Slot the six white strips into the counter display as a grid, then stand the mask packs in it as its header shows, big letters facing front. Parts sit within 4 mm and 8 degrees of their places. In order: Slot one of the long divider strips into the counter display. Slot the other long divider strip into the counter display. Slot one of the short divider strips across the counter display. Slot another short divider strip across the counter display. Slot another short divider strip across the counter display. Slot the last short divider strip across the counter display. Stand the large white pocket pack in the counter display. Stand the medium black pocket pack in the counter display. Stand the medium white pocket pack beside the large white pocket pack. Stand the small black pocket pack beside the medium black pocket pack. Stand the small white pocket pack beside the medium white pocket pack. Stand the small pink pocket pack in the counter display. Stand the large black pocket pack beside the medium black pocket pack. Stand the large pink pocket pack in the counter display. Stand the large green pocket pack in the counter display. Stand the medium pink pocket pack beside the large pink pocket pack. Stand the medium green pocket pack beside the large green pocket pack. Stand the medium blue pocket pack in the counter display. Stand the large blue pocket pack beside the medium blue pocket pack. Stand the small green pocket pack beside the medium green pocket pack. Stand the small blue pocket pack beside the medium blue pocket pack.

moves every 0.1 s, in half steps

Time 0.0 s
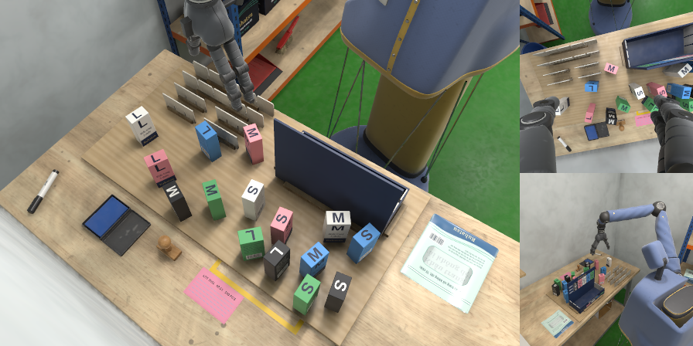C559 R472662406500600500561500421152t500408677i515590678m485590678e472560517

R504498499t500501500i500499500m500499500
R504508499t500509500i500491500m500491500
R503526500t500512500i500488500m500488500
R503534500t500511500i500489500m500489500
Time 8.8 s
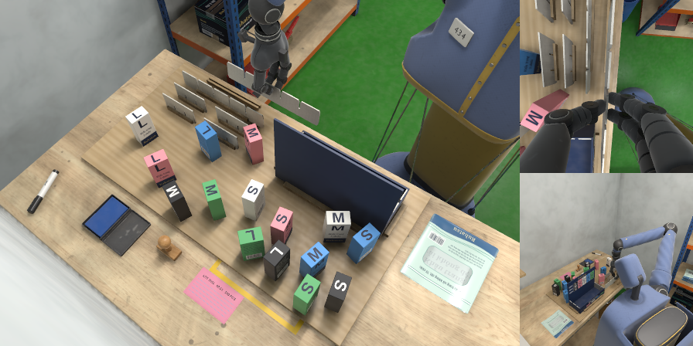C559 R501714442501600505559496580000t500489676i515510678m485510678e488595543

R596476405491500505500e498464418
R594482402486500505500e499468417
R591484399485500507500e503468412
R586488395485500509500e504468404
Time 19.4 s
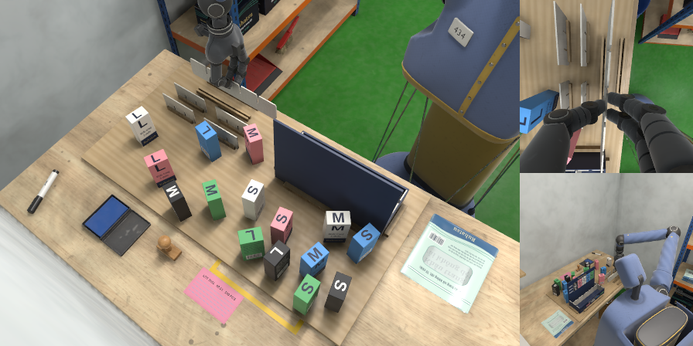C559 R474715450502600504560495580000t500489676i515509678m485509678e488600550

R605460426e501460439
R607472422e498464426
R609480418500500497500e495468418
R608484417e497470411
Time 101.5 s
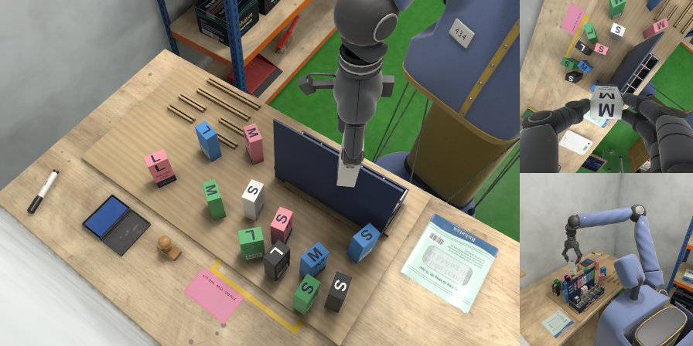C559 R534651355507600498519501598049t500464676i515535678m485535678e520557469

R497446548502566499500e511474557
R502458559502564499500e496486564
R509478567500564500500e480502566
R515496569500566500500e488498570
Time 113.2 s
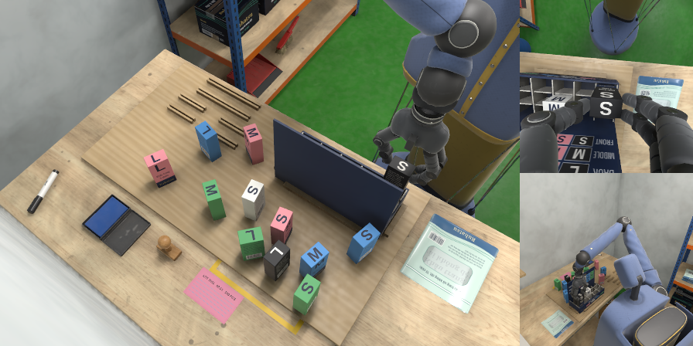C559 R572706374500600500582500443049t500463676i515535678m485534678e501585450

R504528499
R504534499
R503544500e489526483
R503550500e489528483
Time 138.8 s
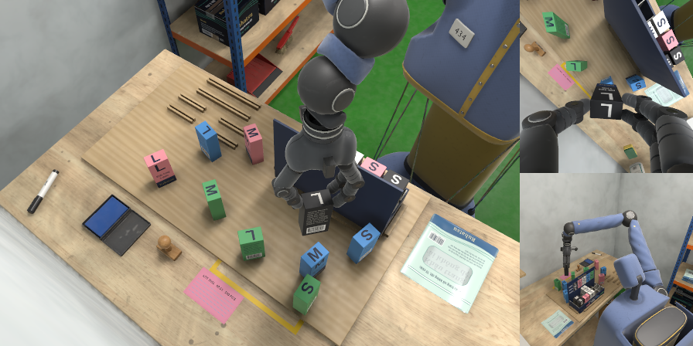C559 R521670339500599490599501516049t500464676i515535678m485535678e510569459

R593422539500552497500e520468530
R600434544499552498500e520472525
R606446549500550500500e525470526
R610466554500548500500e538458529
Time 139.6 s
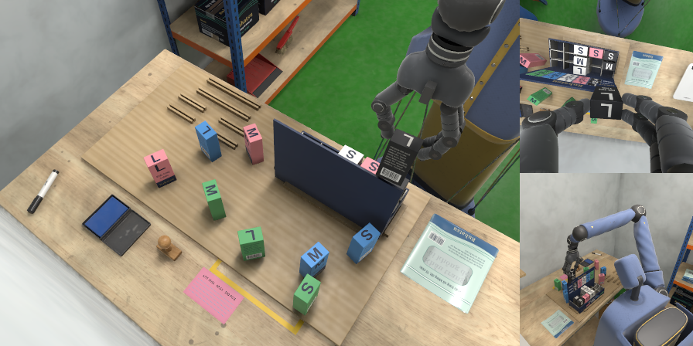C559 R561661360492599489585501448049t500464676i515535678m485535678e518559467

R511622504502518499500e458556452
R503626498e456560450
R504618499e459560453
R504602502e465554459
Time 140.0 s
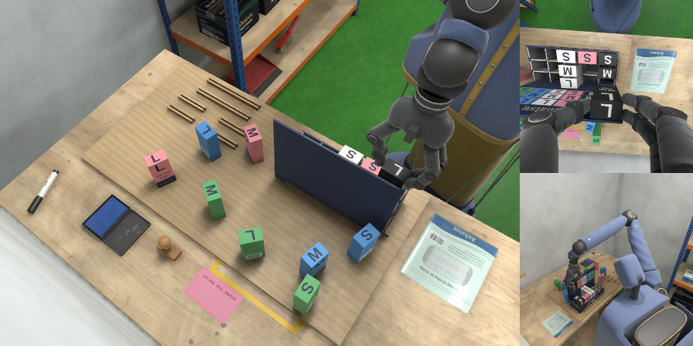C559 R562688360492599490581501441049t500464676i515535678m485535678e510571456

R503584500e471546466
R503558500e480536478
R502536499e487524487
R503514498
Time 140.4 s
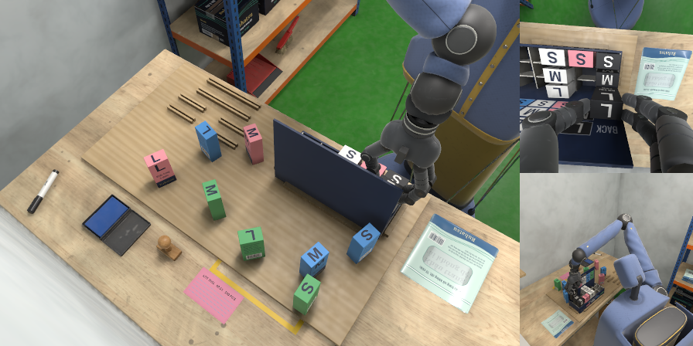C559 R562703360492599490581501441049t500464676i515535678m485535678e507578450

R504502499
hold
R503498500500502500500
hold
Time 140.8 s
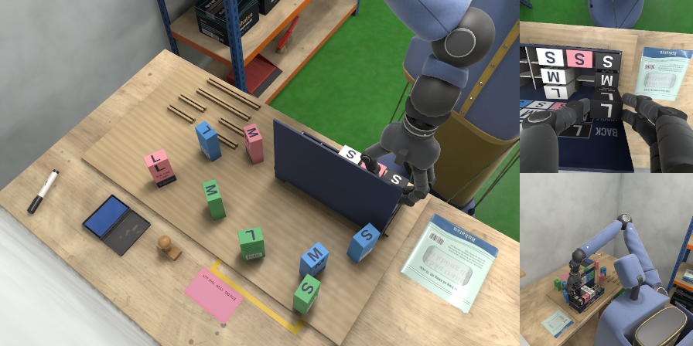C559 R562703360492599490581501441049t500464676i515535678m485535678e507578450

R503498500500500500500
hold
R500504497503498498500
R495512494504496495500
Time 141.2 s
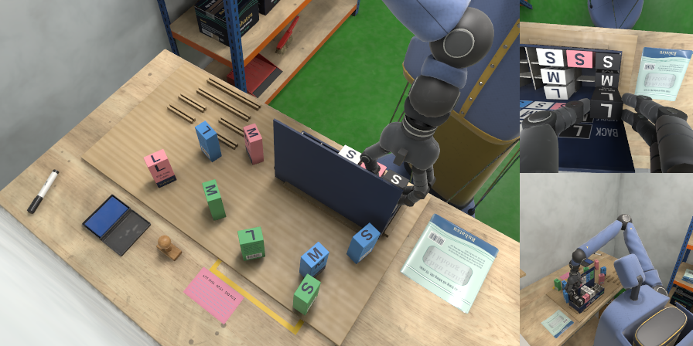C559 R562704360493599491581500441049t500464676i515535678m485535678e506579450

R496518495
R502520499
R504528499
R503536498
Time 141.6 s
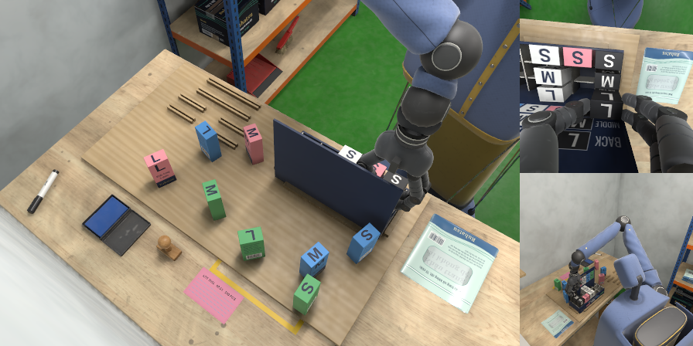C559 R561709360495599491582499442049t500464676i515535678m485535678e504583448

R502544499502500499500e490526480
R502548499
R502540499
R503526500
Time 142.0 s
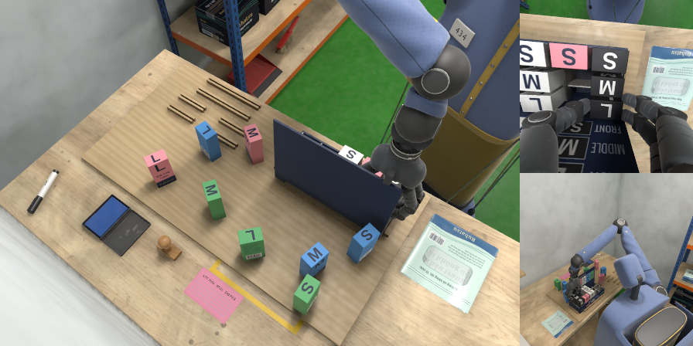C559 R561719359495600492582499442049t500464676i515535678m485535678e502589443

R503510500
hold
R503498500
hold
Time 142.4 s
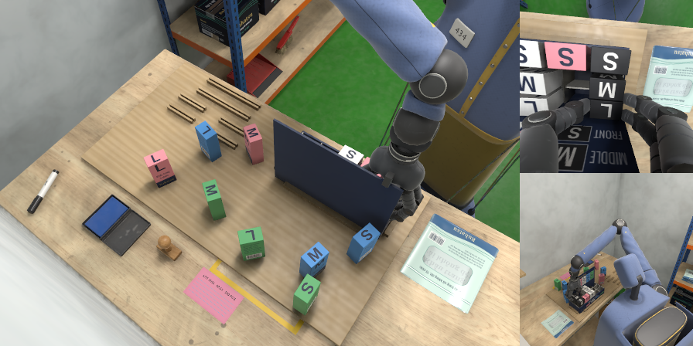C559 R561721359495600492582499442049t500464676i515535678m485535678e501590442

Rt500506499i500495499m500495499
Rt500502500i500498500m500498500
Rt500499500i500501500m500501500
Rt500498500i500502500m500502500
Rt500497500i500504500m500503500
Rt500496500i500504500m500504500
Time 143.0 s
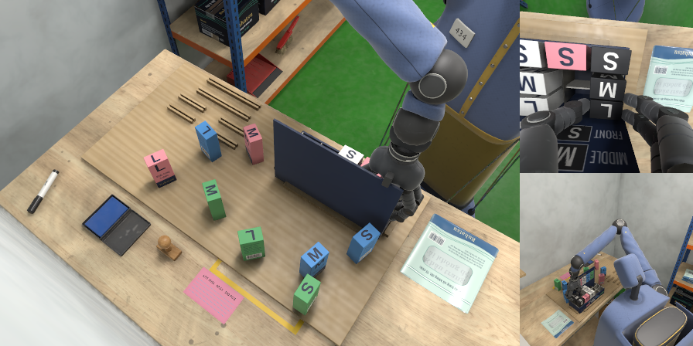C559 R561721359495600492582499442053t500461677i515537678m485537678e501590443

Rt500496500i500504500m500504500
hold
hold
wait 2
R503496498
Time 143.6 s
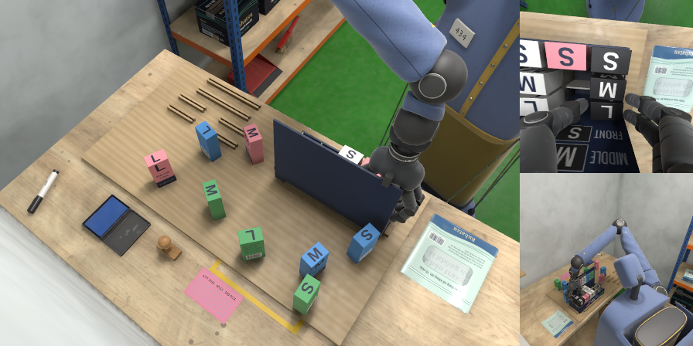C559 R561721359495600492582499442061t500458677i515541678m485541678e501590443

R503490498
R503472500
R503448500t500497500i500503500m500503500
R504414499e519454534
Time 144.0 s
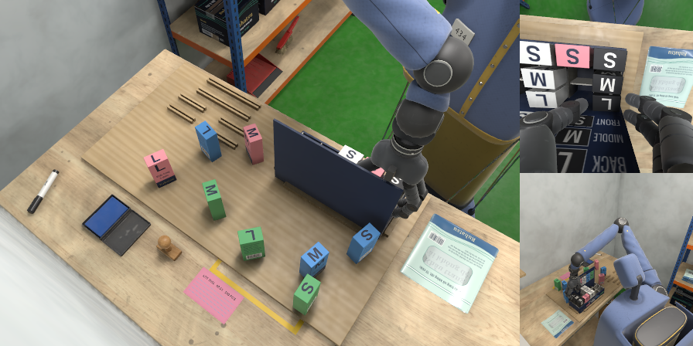C559 R561713359495600492582499442063t500456677i515542678m485542678e502587445

R504388499t500498500e529438544
R506374501i500501500e530438548
R503376500e528444546
R484390499502508499500e521454547
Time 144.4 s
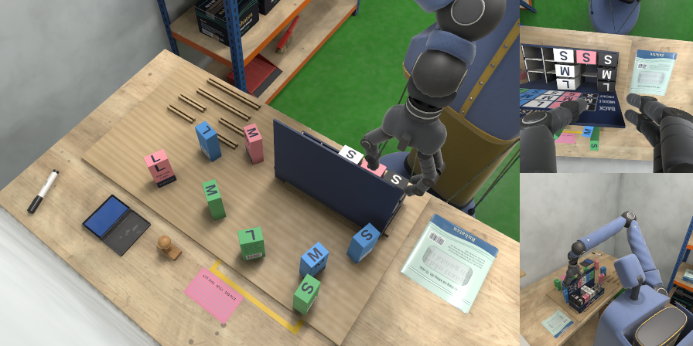C559 R560686359495600492581499442066t500455677i515543678m485543678e509572456

R460412503503516500500
R425440510501526502500
R394464516500536500500e483496556
R380486522502542499500e496486556
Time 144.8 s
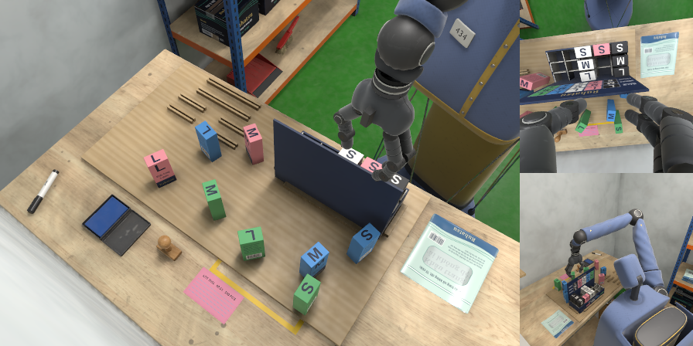C559 R541674362495600494566499425066t500455677i515543678m485543678e508568468

R379500523501548502500e491492545
R380510525500552503500e474514532
R380520525501554502500e471522528
R378526526501558502500e487508523
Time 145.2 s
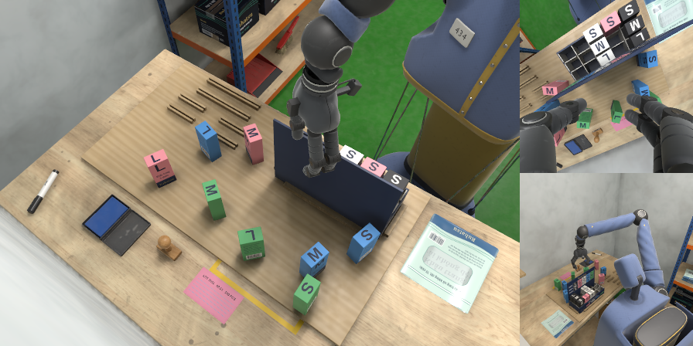C559 R513678368493600497531499405066t500455677i515543678m485543678e504569477

R381528526501560502500e486510518
R382528528500562503500e471528515
R382532531500562503500e461540512
R382536531501562502500e461544508
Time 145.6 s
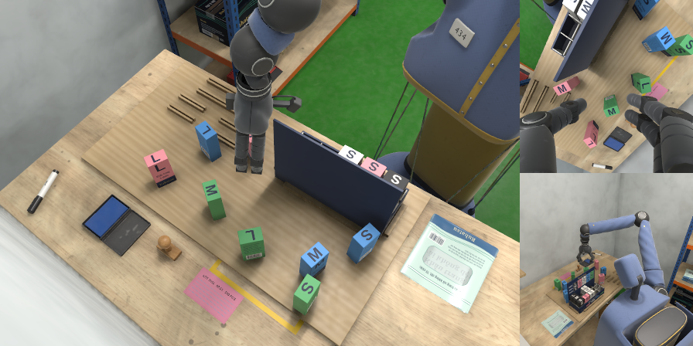C559 R486684374493600501484500401066t500455677i515543678m485543678e499574481

R382538531501562502500e462546504
R385540531500560503500e462548504
R388540531500558503500e463550501
R387542534500556503500e463552498
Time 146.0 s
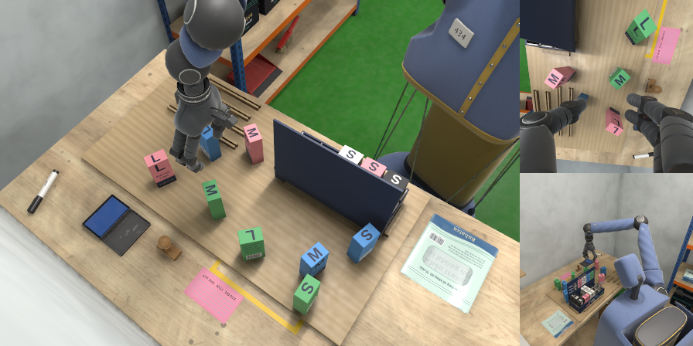C559 R459694381495600504442500419066t500455677i515543678m485543678e491583483

R389546536501552502500e465554494
R390548534501546502500e467554493
R394550534500542503500e468554492
R409548530501534504500
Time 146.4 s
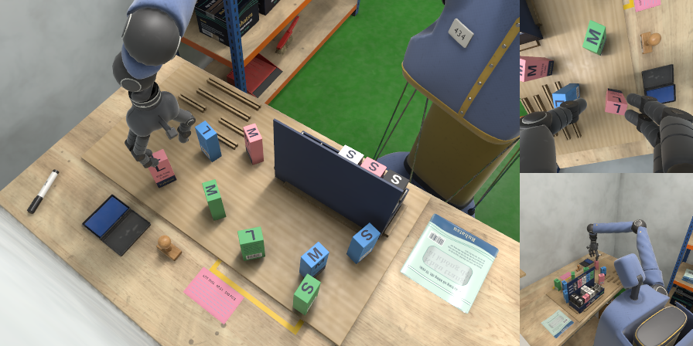C559 R435705389497600506418501443066t500455677i515543678m485543678e484594483

R428546525501524504500
R457536516500516503500
R481526507500508503500
R496510501500504503500
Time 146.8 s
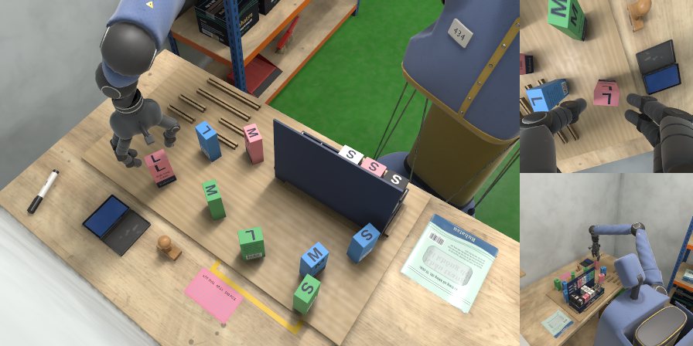C559 R426712392497600507412501453066t500455677i515543678m485543678e480601482

R502502499
hold
hold
R504520499
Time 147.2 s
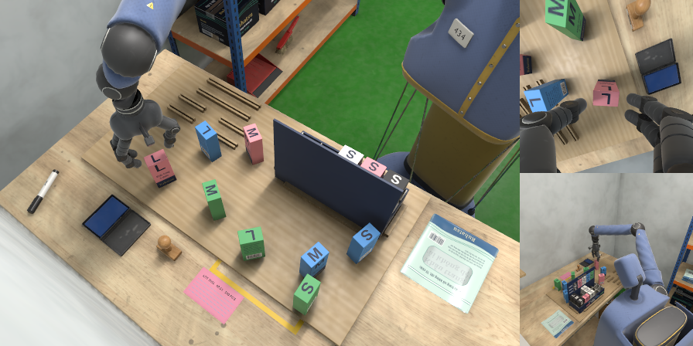C559 R426713392497600506412500453066t500455677i515543678m485543678e480602482

R506540498t500504500i500496500m500496500e490524490
R504542499t500505500i500495500m500495500
R504530499t500505500i500495500m500495500
R504516499t500505500i500495500m500494500
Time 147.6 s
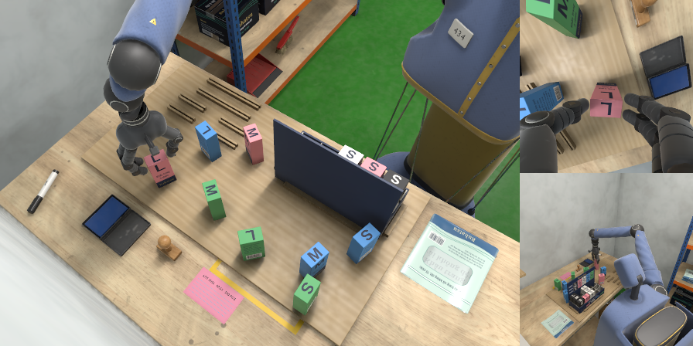C559 R426722392497600507412500453057t500460677i515539678m485539678e478606482

R503502500t500505500i500495500m500494500
Rt500505500i500495500m500494500
Rt500501500i500495500m500499500
Rt500502499i500499499m500498499
Rt500506499i500497499m500496499
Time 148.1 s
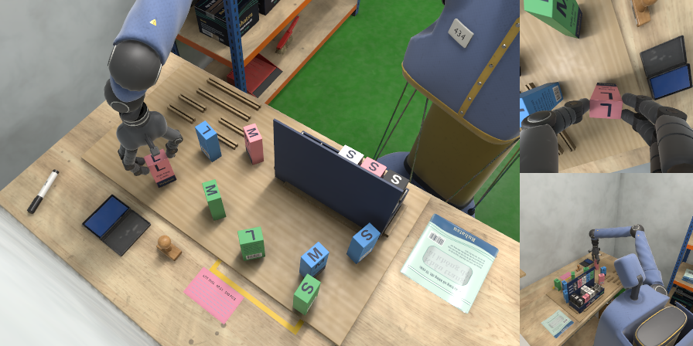C559 R426722392497600506412500453051t500462677i515535678m485536679e478606482

R504492499t500509498i500495499m500493499
R509472498500496500500t500509498m500494499
R515446496500490500500t500509498i500494499m500493498
R535420490501484502500e522456493
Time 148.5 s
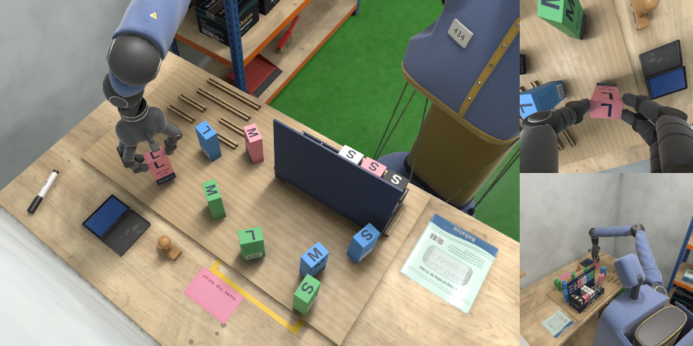C559 R427717392497600506413500450049t500464676i515535678m485535678e479603483

R558402483501476502500e532440493
R572394479502470499500i500494499m500493499e535438496
R582400479502468499500e536442497
R588406477503464500500e539442498
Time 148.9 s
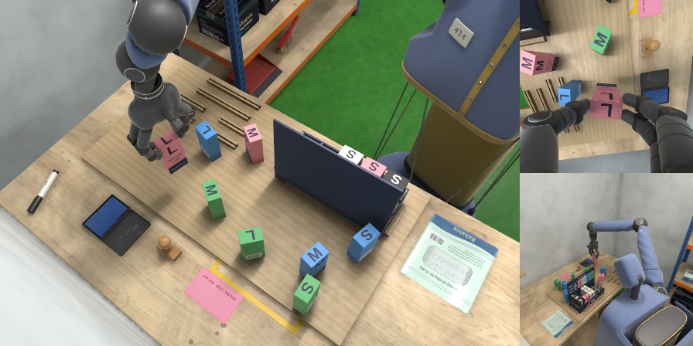C559 R442695388494600506426500433049t500464676i515535678m485535678e487588484

R592410479503460500500e539444498
R597414478502458499500e541444501
R602418479502456499500e542448503
R605422479502454499500e542450503
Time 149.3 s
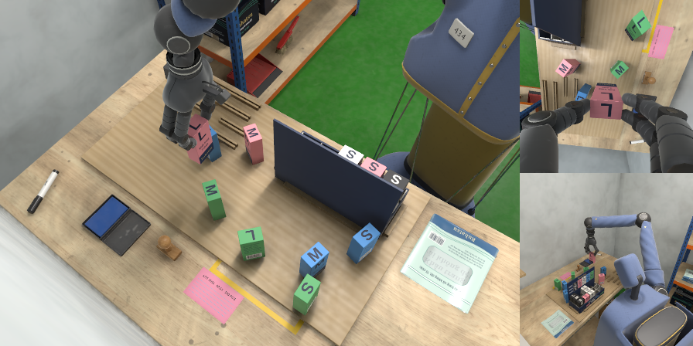C559 R462676383492600504452500413049t500464676i515535678m485535678e497574486

R608426480502454499500e541452504
R612432481500452500500e542454505
R613436483500450500500
R617440485502450499500
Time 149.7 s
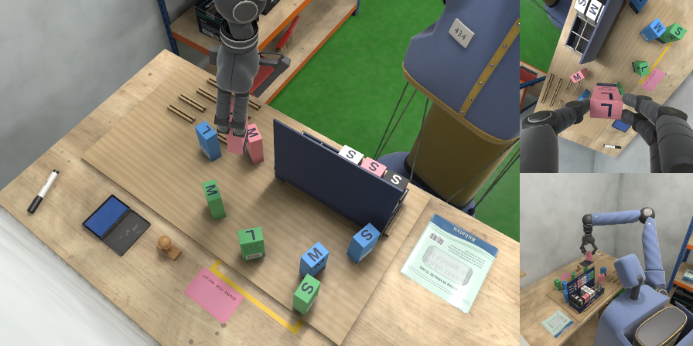C559 R486661380489599501487500401049t500464676i515535678m485535678e508563489

R619444484502452499500
R623452483500452500500e541464504
R626460486500452500500e545462506
R630472488500452500500e546464504
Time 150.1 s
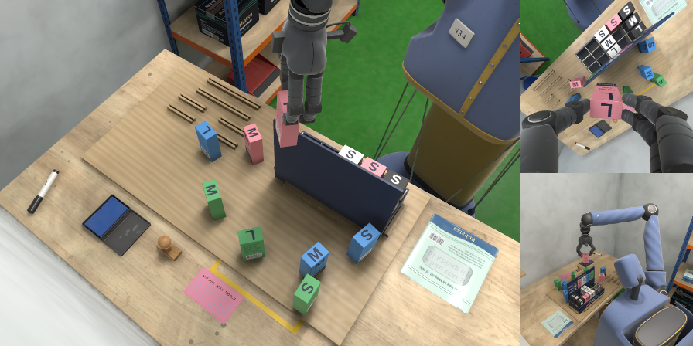C559 R512651377488599498524500403049t500464676i515535678m485535678e518554490

R630484488500452500500e536474500
R628504489500454500500e518488494
R623528489500458497500e503498485
R604556488500462497500
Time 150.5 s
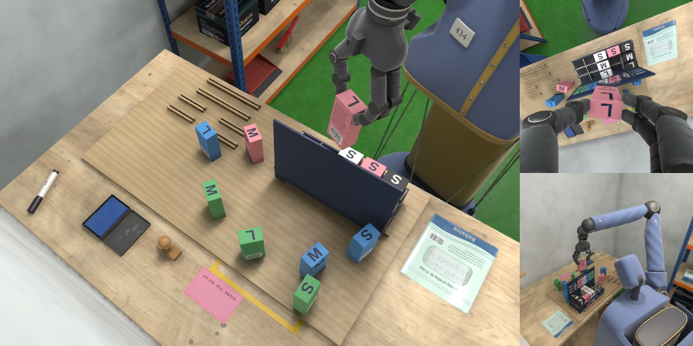C559 R540652375488599494555501417049t500464676i515535678m485535678e525549488

R580582489499464498500
R550606486499468498500e457538460
R525618486500470497500e452546454
R507624487500474497500e446554450
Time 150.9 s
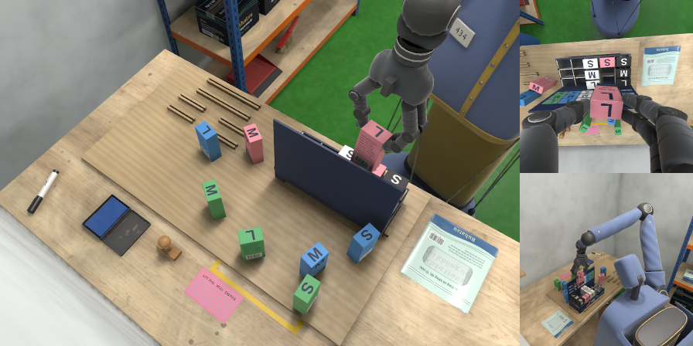C559 R551673373490599491575502433049t500464676i515535678m485535678e519555478

R497624487499478498500e446558450
R495608486e453554453
R496588488497496500500e463546458
R498562494e474534472
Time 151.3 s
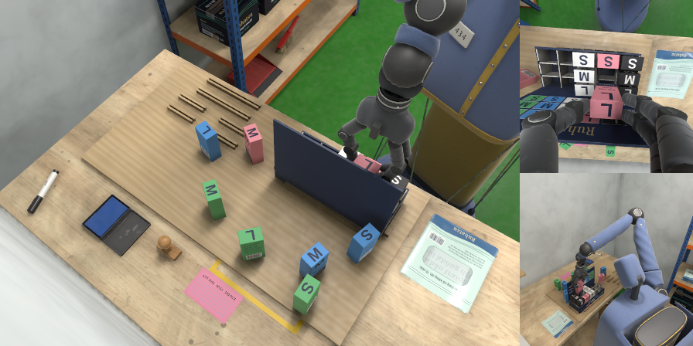C559 R550698370492599490581501441049t500464676i515535678m485535678e511566467

R500538497e482524483
R502516499
hold
hold
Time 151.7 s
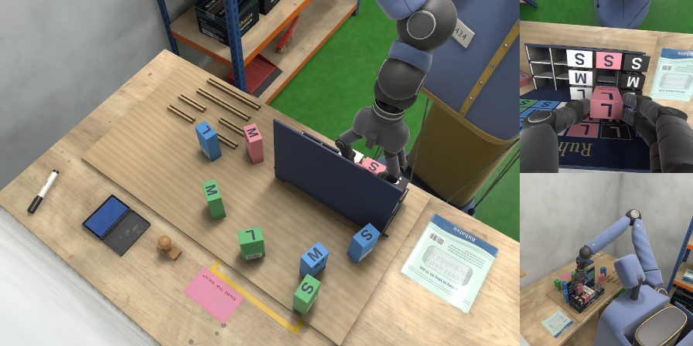C559 R550703369492599489581501442049t500464676i515535678m485535678e509568465

R499506496502500499500
R495516494502500496500
R496522495
R502524499
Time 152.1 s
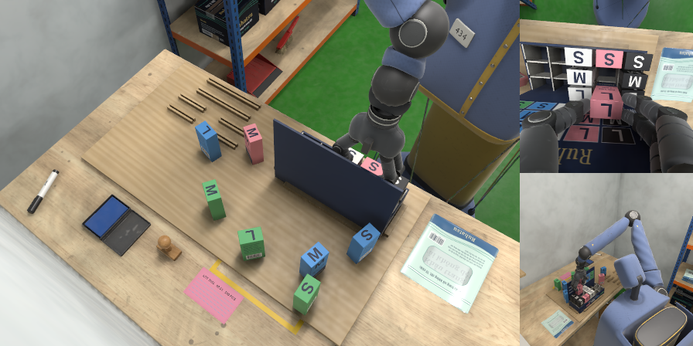C559 R548706369494599490581499441049t500464676i515535678m485535678e507571463

R504530499
R504538499e490522477
R503538498e491520479
R503528498502500499500
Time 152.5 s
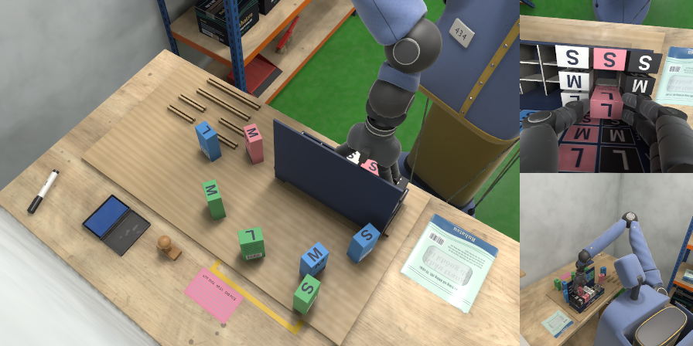C559 R549714368494599490581500442049t500464676i515535678m485535678e505575459

R502514499
hold
hold
hold
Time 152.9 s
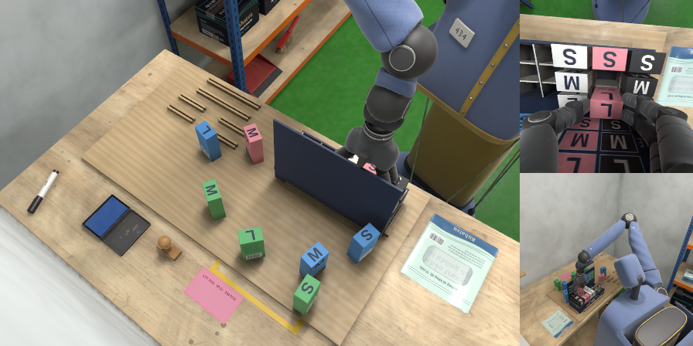C559 R549716368495599491581499442049t500464676i515535678m485535678e504576458

R502498499
hold
hold
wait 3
R503498500500500500500
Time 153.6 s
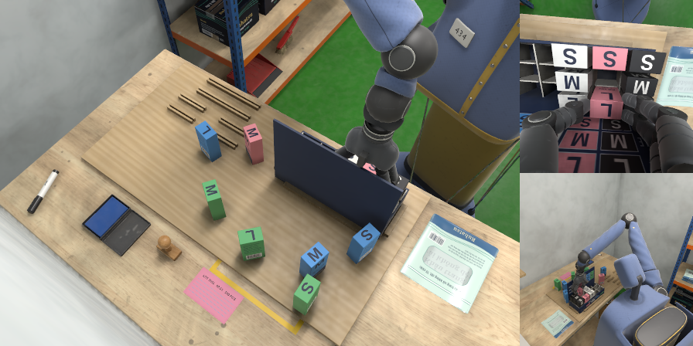C559 R548716368495599491581499442049t500464676i515535678m485535678e504576458

hold
hold
Rt500504499i500497499m500497499
R504500499t500499500i500501500m500501500
